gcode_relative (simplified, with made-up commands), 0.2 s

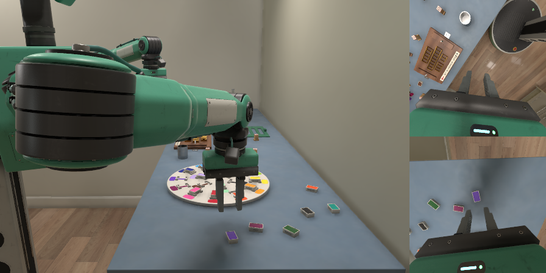R 427 -392 72, 1 1 -100, -98 21 0, 30. L 395 297 221, -1 0 -100, -100 -8 1, 30. Base. Camera 172 -950 387, 33 91 -25, 94 -34 -1

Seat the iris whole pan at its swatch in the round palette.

T1 G91 G1 X-3.9 Y-17.6 Z-5.5 A0.1 B0.4 C1.8 S29.5
